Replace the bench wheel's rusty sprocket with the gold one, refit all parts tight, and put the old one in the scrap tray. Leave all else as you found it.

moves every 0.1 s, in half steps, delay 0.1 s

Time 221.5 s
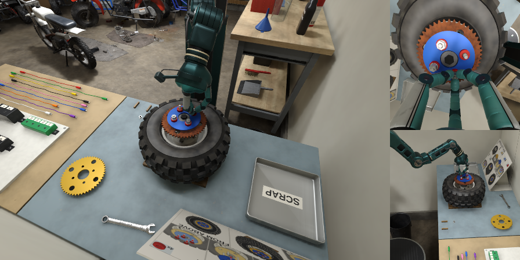C550 R499598354499600501539500592007t500489652i510506652m489506652e506556435

R502500501498486499500
R502500501500494497500t500517490i480487486m519488487
Rt500514492i484489489m515490490
Rt500516491i481488487m517489488
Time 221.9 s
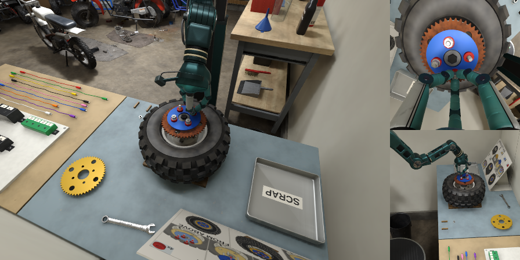C550 R499598354500600500524500597007t500489652i510506652m489506652e505557436

Rt500518490i479487485m520488486
R502498501500502500500t500515493i483489489m516490490
R502498501500504500500t500505498i494496497m506497497
R502498501500508500500t500499500i501500500m499500500
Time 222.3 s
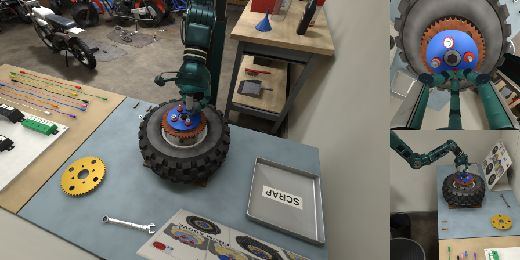C550 R499598354500600500525500597008t500488653i510506652m489506652e505557436

R502498501500520500500t500499500i501501500m499501500
R502500501500536500500t500499499i501501499m498501499
R500500500500566500500t500498499i502501499
R500500500502594501500t500495499i505503500m495503500
